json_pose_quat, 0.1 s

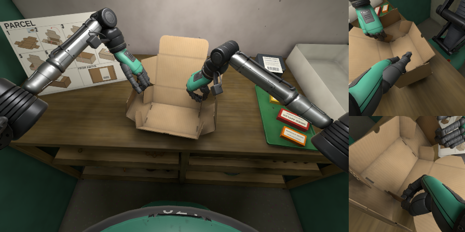R 527 -77 78, 14 -34 -93, 17 93 -32, 0, tips 15 37 124, 23 51 125, 7 51 125, -10 43 56, -22 42 51. L 520 203 126, -21 32 -93, 10 95 30, 0, tips 65 -96 79, 23 -80 105, 5 -84 111, -13 -79 106, -32 -69 91. Base. Head 3 50. Camera 107 4 540, 58 4 -82, 6 -100 0
{"right": {"position": [0.527, -0.077, 0.078], "rotation": [0.082, 0.074, 0.980, -0.168], "gripper": 0.000, "thumb": [0.015, 0.037, 0.124], "index": [0.023, 0.051, 0.125], "middle": [0.007, 0.051, 0.125], "ring": [-0.010, 0.043, 0.056], "little": [-0.022, 0.042, 0.051]}, "left": {"position": [0.520, 0.203, 0.126], "rotation": [0.112, -0.034, -0.981, -0.157], "gripper": 0.000, "thumb": [0.065, -0.096, 0.079], "index": [0.023, -0.080, 0.105], "middle": [0.005, -0.084, 0.111], "ring": [-0.013, -0.079, 0.106], "little": [-0.032, -0.069, 0.091]}, "base": [0.000, 0.000, 0.000], "head": [0.056, 0.879]}

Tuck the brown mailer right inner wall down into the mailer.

{"right": {"position": [0.525, -0.077, 0.075], "rotation": [0.112, 0.070, 0.977, -0.167], "thumb": [0.015, 0.049, 0.120], "index": [0.022, 0.047, 0.123], "middle": [0.006, 0.046, 0.122], "ring": [-0.010, 0.042, 0.056]}, "left": {"little": [-0.032, -0.069, 0.092]}}
